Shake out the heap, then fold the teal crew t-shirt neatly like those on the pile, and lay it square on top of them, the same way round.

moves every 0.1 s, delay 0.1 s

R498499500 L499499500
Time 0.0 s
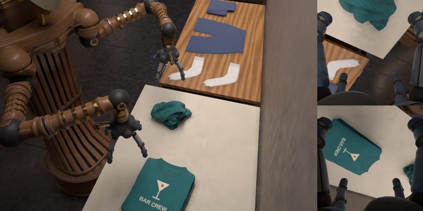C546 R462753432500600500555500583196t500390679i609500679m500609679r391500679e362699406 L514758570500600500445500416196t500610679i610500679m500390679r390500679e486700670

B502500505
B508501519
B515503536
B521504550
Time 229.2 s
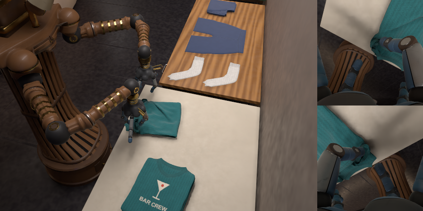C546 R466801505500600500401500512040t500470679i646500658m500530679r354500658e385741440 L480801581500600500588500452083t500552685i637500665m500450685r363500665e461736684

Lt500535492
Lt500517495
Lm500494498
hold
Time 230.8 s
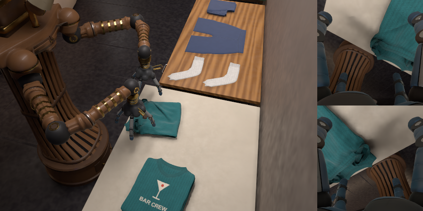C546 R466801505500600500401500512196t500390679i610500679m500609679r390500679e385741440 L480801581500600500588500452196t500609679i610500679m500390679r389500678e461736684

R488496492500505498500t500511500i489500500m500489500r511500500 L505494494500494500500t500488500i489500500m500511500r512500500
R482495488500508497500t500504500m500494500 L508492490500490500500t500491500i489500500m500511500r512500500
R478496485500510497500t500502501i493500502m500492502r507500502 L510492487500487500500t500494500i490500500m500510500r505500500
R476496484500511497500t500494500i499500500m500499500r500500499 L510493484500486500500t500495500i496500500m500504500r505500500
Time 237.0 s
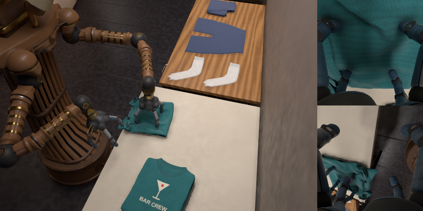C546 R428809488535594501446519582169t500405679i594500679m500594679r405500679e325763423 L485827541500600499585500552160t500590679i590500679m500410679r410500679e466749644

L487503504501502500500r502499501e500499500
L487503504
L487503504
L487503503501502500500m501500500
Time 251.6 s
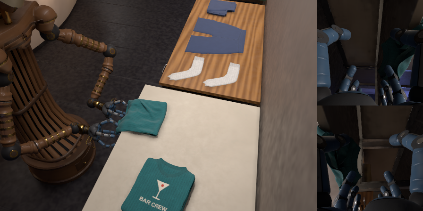C546 R426866533599503484509571570117t500431679i568500679m500567679r432500679e282834478 L439866577591503458532429563118t500570679i568500679m500433679r433500679e406799684

R506501501496499485500t500501500i498500500m500498500r502500500 L504501496495501485500t500499500i498500500m500502500r502500500e480527498
R505501502496499486500i502500500m500503500r497500500 L503501497496501486500t500499500i502500500m500497500r497500500e484522493
R504500502495499486500 L502500497496501486500e484521491
R503498501495500485500 L501499496496501485500e481523492
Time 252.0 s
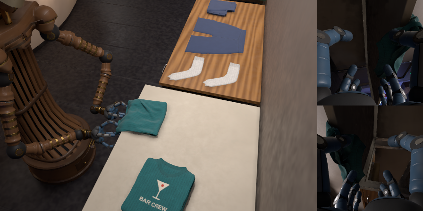C546 R429866534597480487524572566113t500433679i565500679m500565679r435500679e287837482 L441865575588480457517429568112t500567679i565500679m500435679r435500679e398811682

R502497503496500485500 L500497497496501485500e480523492
R502496503496500486500 L500495498496501486500e480521492
R502494502495500486500 L501494498496501486500e481520490
R502493502495499486500 L501494497496501486500e482519487
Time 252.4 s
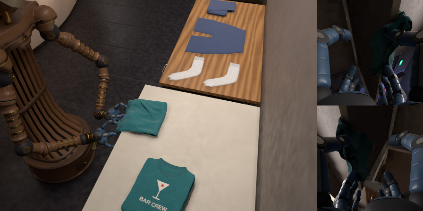C546 R430864535590458489539569561115t500432679i567500679m500567679r433500679e295839488 L442863573581458458502431572115t500567679i567500679m500433679r433500679e389820679

R502492500496499486500 L501493497496500486500e484518485
R503491500496500486500 L502492498496500486500e486515484
R504491500496500489500 L503490499497501489500e490510488
R506489499498500493500 L505489499498501493500e495505493
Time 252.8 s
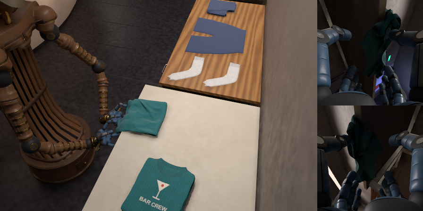C546 R431860536579439494553563557115t500432679i567500678m500567679r433500679e303841494 L442860572569439461488437576115t500567679i567500679m500433679r433500679e382828673

R510486497499500496500 L510486497498500496500e497503497
R513484496499500497500 L513484496499500497500e502500498
R515483495 L515483496500500497500
R515484495499500498500 L516484495500500498500
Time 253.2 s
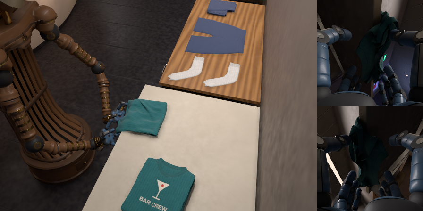C546 R436853534575434495557561556115t500432679i567500678m500567679r433500679e309840495 L447853571565434462484439578115t500567679i567500679m500433679r433500679e381829671

R512487496 L512487496
R508491497 L507491498500500499500
R503495499 L503494500
hold
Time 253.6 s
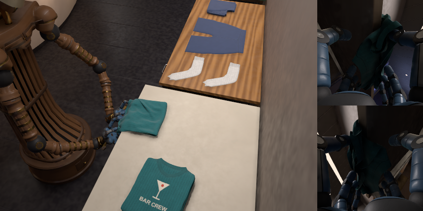C546 R441849533574433496558560555115t500432679i567500678m500567679r433500679e313838494 L452848569564433462482440578115t500567679i567500679m500433679r433500679e384827671

hold
L500500500
hold
L499499500
hold
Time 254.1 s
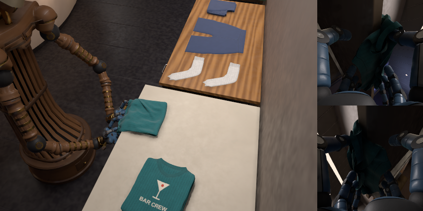C546 R441849533574433496558560555115t500432679i567500678m500567679r433500679e313838494 L452848569564433462482440578115t500567679i567500679m500433679r433500679e385827670

hold
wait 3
R500498499500500498500 L500499500499500499500
R502498499499500496500 L502498500499500497500
R503498499498500494500 L503498499498500494500
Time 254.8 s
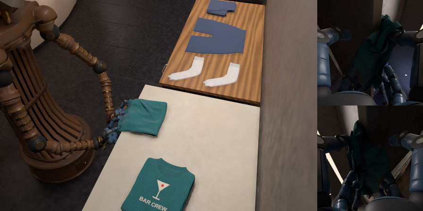C546 R442848532573432496559559555115t500432679i567500678m500567679r433500679e314838494 L453848569563432463482441578115t500567679i567500679m500433679r433500679e385827670

R503496499498500492500 L503496498498500492500
R501493500498500493500 L501494499498500493500
R499491501499500495500 L499491500498500495500
R496489501 L496488501
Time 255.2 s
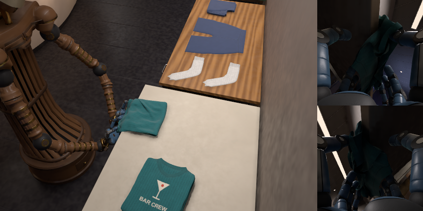C546 R443846532566424498565555553115t500432679i567500678m500567679r433500679e321837497 L454846569555425465476445580115t500567679i567500679m500433679r433500679e386827663

R494487501500500501500 L495487502500500501500
R492487502501500503500 L493487503501500503500
R490488503501500505500 L491488503502500505500
R488490504502500507500 L488490504502500507500
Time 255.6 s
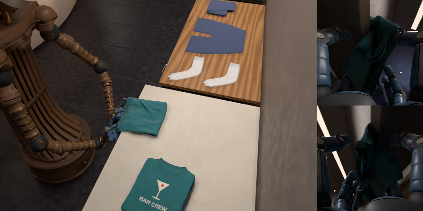C546 R440841533567426497563556554115t500432679i567500678m500567679r433500679e317837494 L451841570558426465477444580115t500567679i567500679m500433679r433500679e387825669

R487491503503500509500 L486491504502500508500
R488491503503500509500e471502489 L488491504503501509500
R490491503503500509500 L490491503503501510500
R494492502503500510500 L494491502503500510500
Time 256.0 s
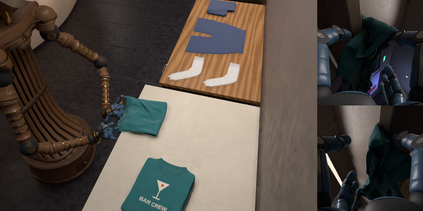C546 R436837534577437494555562556115t500432679i567500678m500567679r433500679e303838488 L447837571567437462486438577115t500567679i567500679m500433679r433500679e385823681

R497491501503500510500 L498491501503500509500
R499491500503499510500 L499491500503501509500
R499491500502499510500 L499491500503500510500
R499491500502500510500 L500491500503500510500
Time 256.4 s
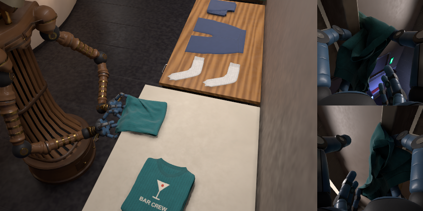C546 R435834534586450491545567559115t500432679i567500678m500567679r433500679e294837484 L446834571576450459496433574115t500567679i567500679m500433679r433500679e384820690

R500491500503500510500 L500491500503501510500
R501491499503500509500e486501501 L500491500503500509500
R501492499503500508500 L500492500503500508500
R500494500502500506500 L500494499502501506500
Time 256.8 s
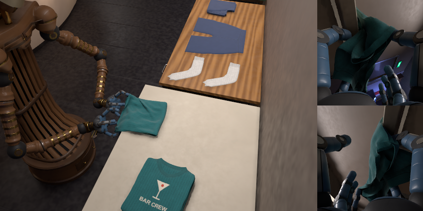C546 R436831534593464489534570562115t500432679i567500679m500567679r433500679e288837482 L447831571583464457506430571115t500567679i567500679m500433679r433500679e384817697

R500495500501500504500 L501496500501500504500
R500497500 L501498500501500502500
hold
L499499500500500500500
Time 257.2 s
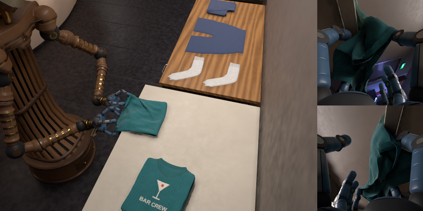C546 R436830534594469489531571563115t500432679i567500679m500567679r433500679e285837482 L447830571584469456511429569115t500567679i567500679m500433679r433500679e384816699

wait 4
L500499500
hold
hold
hold
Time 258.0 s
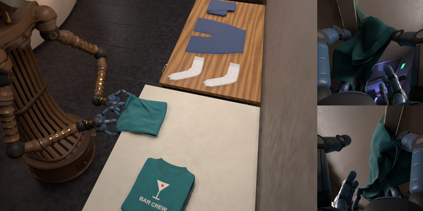C546 R436830534594469489531571563115t500432679i567500679m500567679r433500679e285837482 L447830571584469456511429570115t500567679i567500679m500433679r433500679e384816699

hold
L499499500500500499500
L498500501499500497500
L497501501498500495500
L497501500498500493500
L497502501498500492500
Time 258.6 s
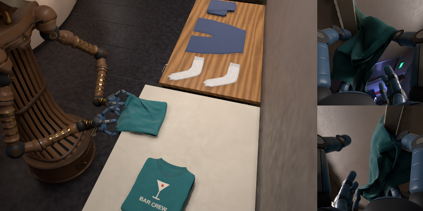C546 R436830534594469489531571563115t500432679i567500679m500567679r433500679e285837482 L447830571583465456508430571115t500567679i567500679m500433679r433500679e384816698

L496502501497500491500
L495501501497500491500
L496501501497500491500
L497502501497500492500
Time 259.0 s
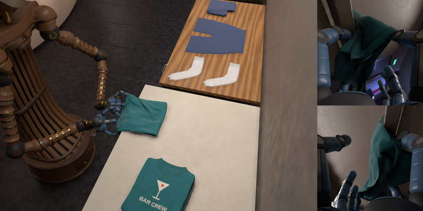C546 R436830534594469489531571563115t500432679i567500679m500567679r433500679e285837482 L445831571578453458499432573115t500567679i567500679m500433679r433500679e384818694

L497502500498500493500
L497500500499500494500
L498500500499500496500
hold
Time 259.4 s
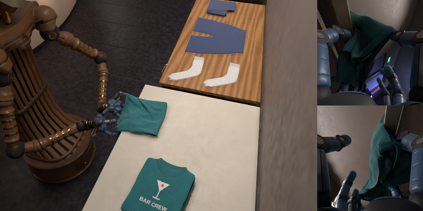C546 R436830534594469489531571563115t500432679i567500679m500567679r433500679e285837482 L444831572572444459491435575115t500567679i567500679m500433679r433500679e384820691

L499499501
hold
hold
hold
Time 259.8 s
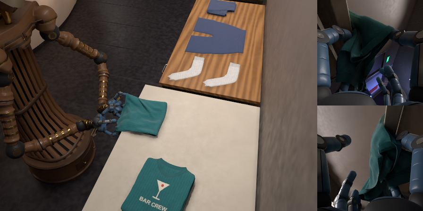C546 R436830534594469489531571563115t500432679i567500679m500567679r433500679e285837482 L444832572571442460491435576115t500567679i567500679m500433679r433500679e384820690

hold
L499500500499500498500
L498501500499500497500
L498502501498500495500
L497503501498499493500
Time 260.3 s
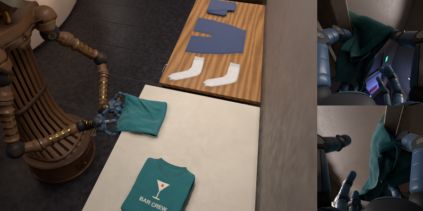C546 R436830534594469489531571563115t500432679i567500679m500567679r433500679e285837482 L444832572569440460488437576115t500567679i567500679m500433679r433500679e384821689

L496504501498499492500
L496504501497500492500
L496504501497500492500
L496504501498500492500
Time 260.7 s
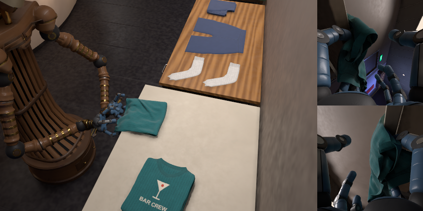C546 R436830534594469489531571563115t500432679i567500679m500567679r433500679e285837482 L442834572562430463481442579115t500567679i567500679m500433679r433500679e384823683

L496504501498500493500
L496503501498500493500
L497502501498500494500
L498501501
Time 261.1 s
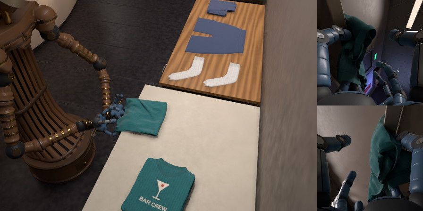C546 R436830534594469489531571563115t500432679i567500679m500567679r433500679e285837482 L440835573553423465474446581115t500567679i567500679m500433679r433500679e384825677

L498500500499500499500
hold
hold
hold
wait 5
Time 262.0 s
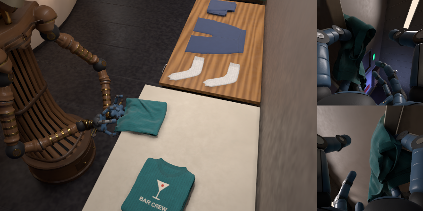C546 R436830534594469489531571563115t500432679i567500679m500567679r433500679e285837482 L440836573552421466473448581115t500567679i567500679m500433679r433500679e384826675

R499499500500500501500 L500498500501500501500
R499498500501500502500 L500496500502500503500
R499496500501500503500 L500494500502500506500
R500495500501500503500 L501493499502500509500
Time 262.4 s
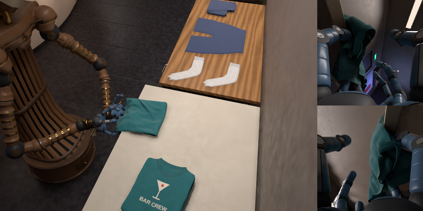C546 R436830534595471489529571564115t500432679i567500679m500567679r433500679e285837482 L440835573555424465475445580115t500567679i567500679m500433679r433500679e384825677

R500495500501500504500 L502493499503500510500
R500496500501500505500 L502493500504500510500
R500495500502500504500 L503492500503500511500
R500496500502500504500e497502503 L503492499503500511500
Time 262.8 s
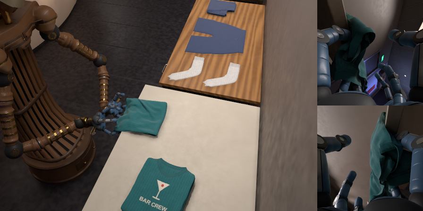C546 R437828534597478488525572565115t500432679i567500679m500567679r433500679e283837482 L442832572566435462484439577115t500567679i567500679m500433679r433500679e384823685

R500497500501500505500e497502503 L502493499504501511500
R500497500501500505500 L502493500504501511500
R500498500501500504500 L503494500503500511500
R500499499501500504500 L503495499503500511500
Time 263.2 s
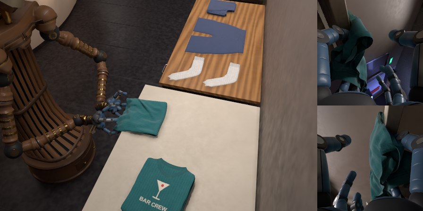C546 R437827534598485488519572567115t500432679i567500679m500567679r433500679e282837483 L444830572576450459496433574115t500567679i567500679m500433679r433500679e383820693

R501498499502500504500 L503494499503500510500
R501498500502500504500 L503494499504500510500
R501499500501500505500 L503495499504500511500
R501498500501500505500 L504495499503500511500
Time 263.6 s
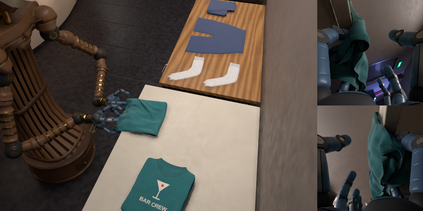C546 R438828533599492488515571569115t500432679i567500679m500567679r433500679e283837482 L446828571583465457507429570115t500567679i567500679m500433679r433500679e383817699

R501498500501500504500 L504495499503500511500
R501499499501500504500e503500500 L504496499503500511500
R501499499502500505500e503500500 L504497499503501511500
R501498500502500505500 L503497498504501511500
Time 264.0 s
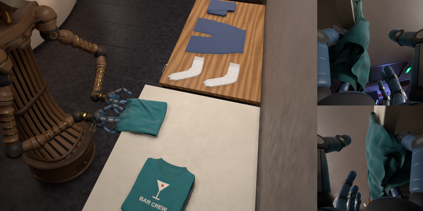C546 R439827533599499488510571570115t500432679i567500679m500567679r433500679e284836481 L448828571588482455520429567115t500567679i567500679m500433679r433500679e383815702

R501498500501500504500 L504497499504500511500
R501499499501500504500 L504497499503500511500
R501499499501500504500 L503497498503500510500
R501498500501500504500 L502498498503500509500
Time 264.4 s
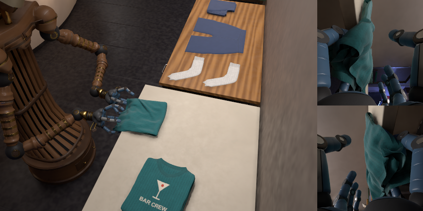C546 R440827533599506487505570571115t500432679i567500679m500567679r433500679e286836480 L451827570589500455532429563115t500567679i567500679m500433679r433500679e385812704

R501498500501500503500 L502498499502500507500
R500499499501500502500 L501498500502500505500
hold
hold
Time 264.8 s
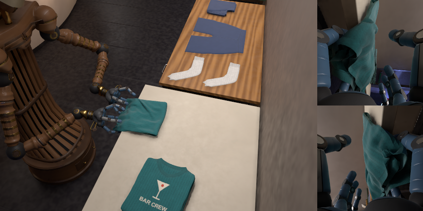C546 R440827533599510488502569573115t500432679i567500679m500567679r433500679e288835479 L452827570589510455539431561115t500567679i567500679m500433679r433500679e387809705

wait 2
R500499498501500501500 L500499501499500501500
R500499496502501501500 L502499503499499502500
R499498494503502502500 L503498505499498503500
R498497492504502503500 L503497507498498504500
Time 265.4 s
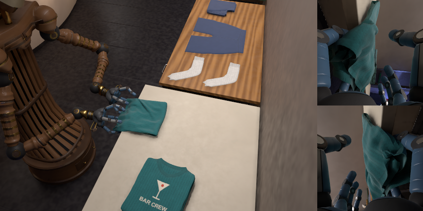C546 R440827532599511487502568574115t500432679i567500679m500567679r433500679e289835479 L452827570589511455540432562115t500567679i567500679m500433679r433500679e387809705

R499496490504502503500 L504496508497498505500
R499496489505502503500 L506496509497498506500
R499497489506503503500 L506497510498498506500
R499497489505503503500e501501502 L505497509498497506500
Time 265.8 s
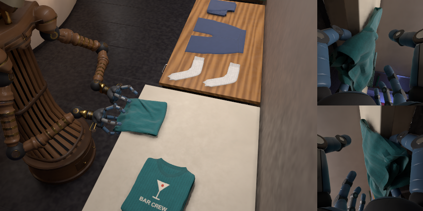C546 R440826528597517485501563578116t500432679i567500679m500568679r433500679e289834478 L454826574589516458543438566115t500567679i567500679m500433679r433500679e386808707

R499496490505502503500e501501502 L505496509498497506500
R499496489505502503500 L505496509498498505500
R499497490505502503500 L505496509498498505500
R500497491504502503500m500499500 L504497508498498505500
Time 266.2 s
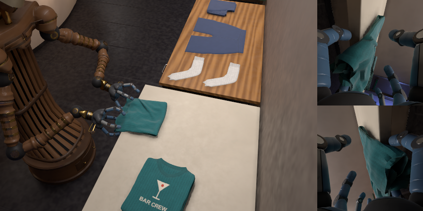C546 R440825523596523483501556583116t500432679i567500679m500568679r433500679e289834478 L457825578589523460545444569115t500567679i567500679m500432679r433500679e386807709

R499498493503502503500 L503498506498498503500
R499498495502502501500 L502498504499498502500m500501500
R499498498501501500500m501498500 L501498502
R499499499m501498501 L500499500500500500500
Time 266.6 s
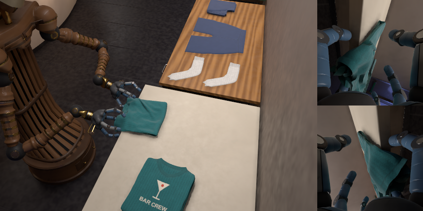C546 R440825519595527482502552586116t500432679i567500679m500568679r433500679e289834477 L459825581589527462547448572116t500567679i567500679m500432679r433500679e386806711

Lm501502500
L499499500
Rm500498500
Lm501502501
Rt500502500i499500500m500497499r501500500 Lt500499500i498500500m500503500r502500500
R499500501t500507500i493500500m500492499r507500500 L498500500t500493500i493500500m500508500r507500500
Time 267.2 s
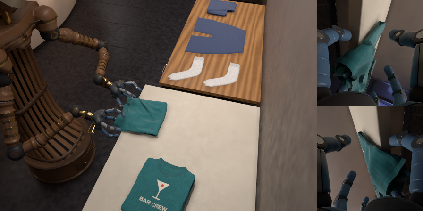C546 R440825519595527482502551586115t500432679i567500679m500567679r433500679e289834477 L459825581588527462547449572115t500567679i567500679m500432679r433500679e386806711

R499500502t500512500i488500500m500488499r512500500 L498501499t500488500i488500500m500512500r512500500
R499500503t500512500i488500500m500488500r512500500 L498501498t500488500i488500500m500512500r512500500
R499501503t500512500i488500500m500488500r512500500 L498500498t500488500i488500500m500512500r512500500
R499501502t500512500i488500500m500488500r512500500 L498500498t500488500i488500500m500513500r512500500
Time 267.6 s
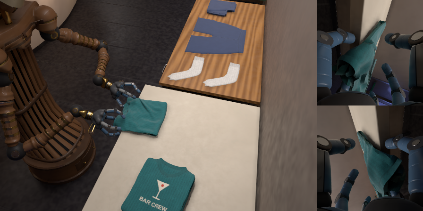C546 R440825520595527482502551586093t500445679i556500679m500557679r444500679e290834478 L459825580588527462547449572094t500555679i556500679m500442679r444500679e386806710

R499501502t500512500i489500500m500488500r512500500 L498501498t500488500i488500500m500513500r512500500
R500501502t500512500i489500500m500488500r512500500 L498501498t500488500i488500500m500513499r512500500
R500500503t500511500i488500500m500488500r512500500 L498500498t500489500i488500500m500514499r512500500
R499500503t500505500i490500500m500489500r506500500 L498500498t500495500i495500500m500512499r505500500
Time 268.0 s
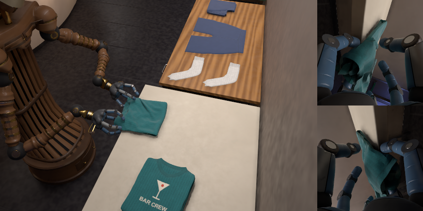C546 R440826521595527482502551586066t500459679i543500679m500544679r457500679e290835479 L458826579588527462547449572066t500540679i542500679m500455679r458500679e386807709

R499501502t500504500i495500500m500494500r505500500 L498501498t500496500i495500500m500506500r506500500
R499501502m500497499r501500500 L498501498t500499500i499500500m501501500r502500500
R499501503t500506498i494500498m500493497r507500498 L498501498t500495499i493500498m501505498r507500498
R499501503t500501500i499500500m500498499r501500500 L497501498t500499500i499500500m501502500r501500500
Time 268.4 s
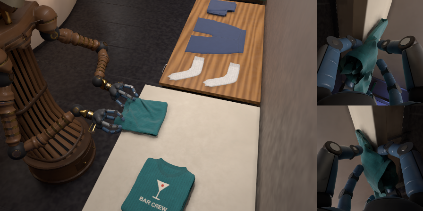C546 R440827522595527482502551586053t500465679i536500679m500537679r463500679e290835479 L457827578589527462547448572054t500535679i537500679m500462679r464500679e386808708

R499500502t500503499i495500498m500494498r505500498 L497500498t500496499i494500498m500507498r506500498
R499500502t500498501i502500501m500500501r499500501 L498500497t500502501i501500501m500502501r499500501
R499501503 L498501497m500501500
R499501503 L498501498
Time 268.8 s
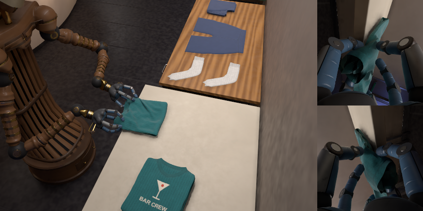C546 R440827524595527482502551586048t500467678i533500678m500534678r466500678e290835480 L457827577588527462547448572048t500533679i533500678m500466679r467500678e386808707

R499501503 L498501498t500501500
R499501503 L498501498
R499501503 L497501498
R499501502 L497501498
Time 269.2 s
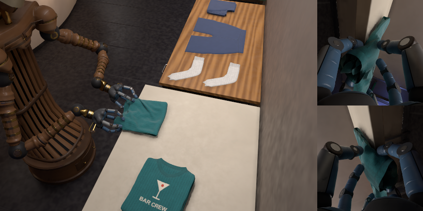C546 R440828525595527482502551586050t500466679i535500679m500535679r465500679e290836481 L456828576588527462547448572050t500535679i535500679m500465679r466500679e386809706

R499501502 L498500498
R499501503 L498500498
R500501503 L498501498
hold
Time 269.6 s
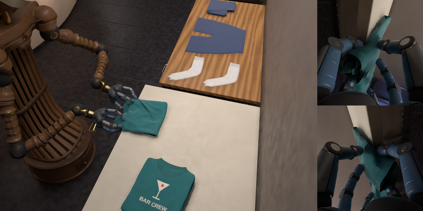C546 R440829526595527482502551586050t500466679i535500679m500535679r465500679e291836482 L455829575588527462547448572050t500535679i535500679m500465679r466500679e386810706

R499499501
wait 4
Rt500505500i495500500m500495500r505500500 Lt500495500i495500500m500505500r505500500
R499500500499500500500
R499500500498500500500t500505500i495500500m500495500r505500500 L499500500501501499500t500495500i495500500m500505500r506500500
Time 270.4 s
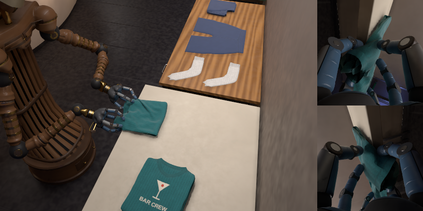C546 R440829526595527482502551586048t500466679i534500679m500534679r466500679e291836482 L455829575588527462547448572049t500534679i534500679m500466679r466500679e386810705

R499500500498499500500t500505500i495500500m500495500r505500500 L499500500502501498500t500495500i494500500m500505500r506500500
R499500500497499500500t500505500i495500500m500495500r505500500 L499500500503500498500t500495500i494500500m500505500r506500500
R499500500497499500500t500505500i495500500m500494500r505500500 L499500499503500498500t500495500i494500500m500505500r506500500
R499500500497499499500t500505500i494500500m500494500r506500500 L499500500502501498500t500495500i494500500m500506500r506500500
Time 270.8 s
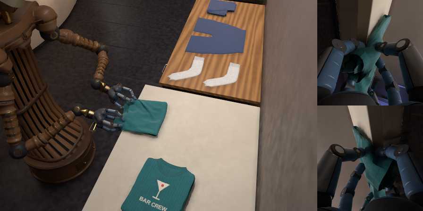C546 R440829526595527482501555584036t500473679i528500679m500528679r472500679e291836481 L455829575589526462546445570036t500527679i528500680m500472679r473500679e386810705

R499500500497499499500t500505500i494500500m500494500r506500500e499501501 L499500500502501498500t500494499i493500499m500506499r507500499
R499500500497500500500t500505500i494500500m500493500r506500500e500501502 L499500500502501498500t500494499i493500499m500507499r507500499
R500500500497500500500t500505500i494500499m500493499r507500499 L499500500502501498500t500494500i493500499m500507499r507500499
R500500500497499500500t500506500i493500499m500492499r507500499 L500500500502501498500t500495500i493500499r507500499
